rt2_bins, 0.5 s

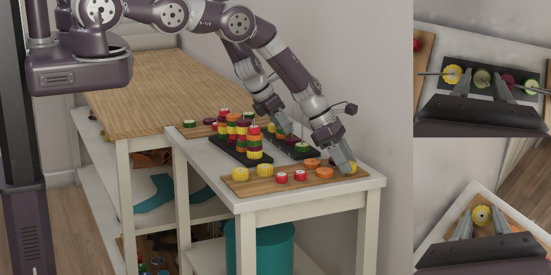R 660 -263 26, 38 -33 -86, -67 -74 -1, 43. L 613 29 47, 50 1 -87, 1 -100 0, 46. Base. Camera -131 -1592 638, 28 90 -33, 95 -31 -4

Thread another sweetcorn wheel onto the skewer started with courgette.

0 128 129 137 128 128 128 144 123 128 136 128 128 128 130 128 128 128
